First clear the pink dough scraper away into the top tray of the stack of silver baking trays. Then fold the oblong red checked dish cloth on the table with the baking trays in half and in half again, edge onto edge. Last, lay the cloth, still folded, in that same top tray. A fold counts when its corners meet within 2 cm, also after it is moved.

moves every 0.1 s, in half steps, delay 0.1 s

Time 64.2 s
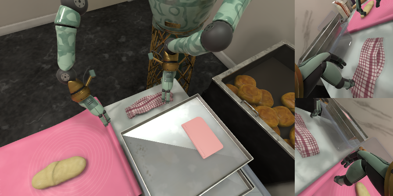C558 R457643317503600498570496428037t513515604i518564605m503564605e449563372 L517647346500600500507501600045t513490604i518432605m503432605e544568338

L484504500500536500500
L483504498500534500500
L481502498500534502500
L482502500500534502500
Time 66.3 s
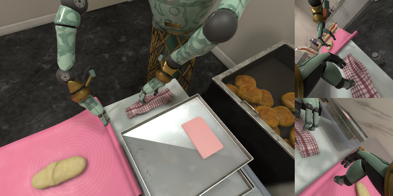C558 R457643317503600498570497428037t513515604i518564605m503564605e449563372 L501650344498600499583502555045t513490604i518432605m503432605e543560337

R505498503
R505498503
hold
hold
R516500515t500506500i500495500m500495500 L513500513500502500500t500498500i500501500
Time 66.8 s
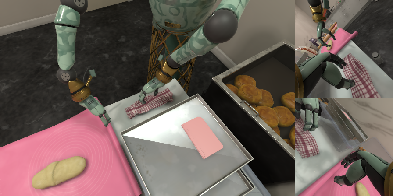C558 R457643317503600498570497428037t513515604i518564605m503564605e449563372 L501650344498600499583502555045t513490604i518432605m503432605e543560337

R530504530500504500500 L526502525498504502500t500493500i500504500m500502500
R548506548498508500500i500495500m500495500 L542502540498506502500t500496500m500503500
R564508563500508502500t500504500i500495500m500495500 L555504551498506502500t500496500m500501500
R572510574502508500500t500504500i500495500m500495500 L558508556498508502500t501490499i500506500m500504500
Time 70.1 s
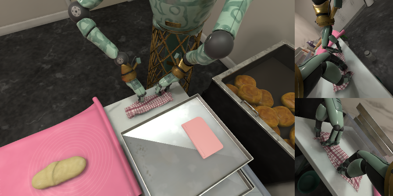C558 R492661349502600498559497419000t512537604i519539604m504539604e440584391 L517661359496600498587505549015t513471602i517446604m503441604e548576338

L498500498t500495499i500505499m500504500
L498500498t500496499i500504499m500504500
L498502498t500495499i500505499
L498502498m500503500
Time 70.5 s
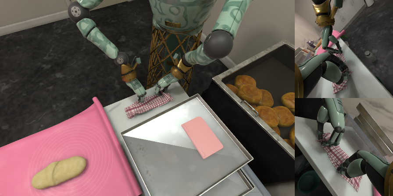C558 R492661349502600498559497419000t512537604i519539604m504539604e440584391 L516661359495600498587505549005t513466601i517450603m503447604e547575338

L498502498t501495499i500505499
L498502498t501494499i500505499m500503500
L498502498i500505499
L497502497t501494498i500505499m500502500
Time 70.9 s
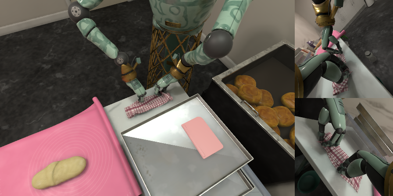C558 R492661349502600498559497419000t512537604i519539604m504539604e440584391 L515661358495600498587505549002t514465602i518451603m503450604e547575339

L497502497t501493498i499506499m500503500
L498502498
Lt500492497i499506498
Lt500491497i500507498m500503499
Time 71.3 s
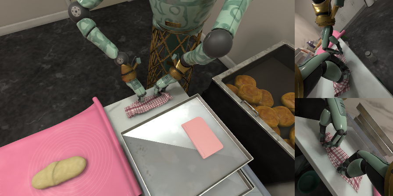C558 R492661349502600498559497419000t512537604i519539604m504539604e440584391 L514661358495600498587505549001t514466602i517452604m503451604e546575339

L502490500
L502476498
L506468490500502500500t501490496i500508497m500502499
L511468483502506498500
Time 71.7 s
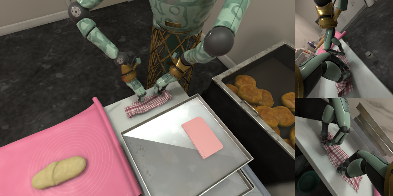C558 R492661349502600498559497419000t512537604i519539604m504539604e440584391 L514657357495600498587505549000t514465602i518452604m503453604e546572338

L513474476502506498500
L512482479502506498500
L508490488502504498500
hold
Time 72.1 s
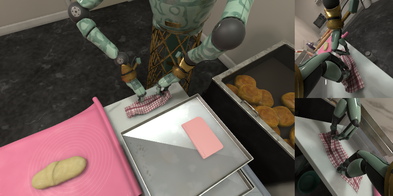C558 R492661349502600498559497419000t512537604i519539604m504539604e440584391 L517652353497600499589503545000t514465602i518452604m503453603e548564335

hold
hold
L502506502501502496500
L502510502506504488500
L500516502510508479500
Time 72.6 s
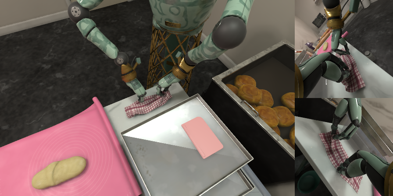C558 R492661349502600498559497419000t512538604i519539604m504538604e440584391 L517653353499600500590501544000t514465602i518452604m503453603e548563335

L498520502511508477500
L497522503504506491500
L496522501496504509500e518536496
L498520500491502516500
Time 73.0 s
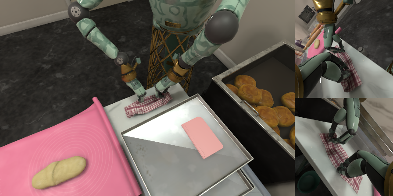C558 R492661349502600498559497419000t512538603i519539604m504539604e440584391 L516657353511599505591487539000t514465602i518452604m503453603e544562337

L502514500493500516500
L509508504495500515500t500495498i499505498m501500500
L514502507495500513500t499504501i499498500m500496501
L514500507496500509500t499511502i500493501m500492502
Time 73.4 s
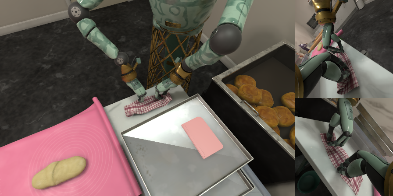C558 R492661349502600498559497419000t512538603i519539604m504538604e440584391 L516660353500600500592500539000t514465602i518452604m503453603e549569336

L510502506t499512502i500493501
L507502503t500512501i500492501m500493501
L507500503t500506500i500496500m500497500
L507500505t500506500i500495500m500495500
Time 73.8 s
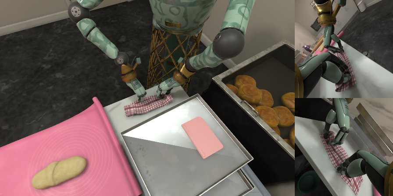C558 R492661349502600498559497419000t512538603i519539604m504538604e440584391 L518660354496600499592504538018t512476604i518445605m503445605e552572335

L507500505t500503500
L507500503t500505500i500495500m500494500
L507500503m500496500
L507500505t500506500i500495500m500495500
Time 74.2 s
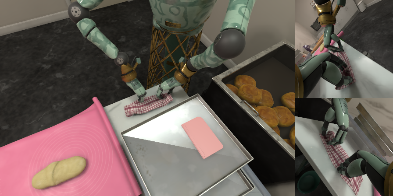C558 R492661349502600498559497419000t512538603i519539604m504538604e440584391 L519660354496600499592504539028t512481604i518440605m503440605e552572335

L507500505
L507500503t500505500i500495500m500495500
L507500503
L505498503t500503500i500496500m500497500
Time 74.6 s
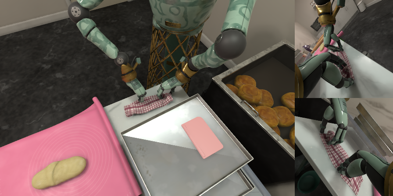C558 R492661349502600498559497419000t512538603i519539604m504538604e440584391 L520660355496600499592504538039t512487604i518435605m503435605e553572335

L505496503
L502488502
L500478502
L493462497
